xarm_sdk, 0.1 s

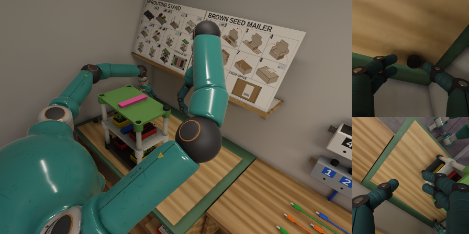R 488 -50 400, -1 1 -100, -86 51 1, 39, tips 0 -29 145, 12 28 147, -12 28 146. L 623 601 54, 27 15 -95, -51 86 -1, 43, tips 0 31 145, 12 -29 147, -12 -30 147. Base. Camera 109 -509 768, 46 68 -57, 86 -51 8
right.set_servo_cartesian([487.6, -49.8, 399.8, 179.6, 0.1, -120.8])
right.set_gripper_position(264)
right.move_thumb(0.0, -28.5, 145.2)
right.move_index(11.5, 27.8, 146.5)
right.move_middle(-11.5, 27.8, 146.3)
left.set_servo_cartesian([623.2, 600.6, 54.5, -179.4, 17.8, -148.9])
left.set_gripper_position(291)
left.move_thumb(0.0, 30.6, 145.5)
left.move_index(11.5, -29.5, 146.7)
left.move_middle(-11.5, -29.9, 146.7)
base.move(0.0, 0.0, 0.0)

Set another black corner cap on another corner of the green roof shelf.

right.set_servo_cartesian([487.6, -50.0, 399.7, 179.5, 0.1, -120.8])
right.move_thumb(0.0, -28.3, 145.1)
right.move_index(11.5, 28.2, 146.4)
right.move_middle(-11.5, 27.9, 146.3)
left.set_servo_cartesian([630.2, 614.6, 39.5, -179.5, 18.0, -148.9])
left.set_gripper_position(232)
left.move_thumb(0.0, 25.6, 145.5)
left.move_index(11.5, -24.5, 146.7)
left.move_middle(-11.5, -24.9, 146.7)
base.move(0.0, 0.2, 0.0)
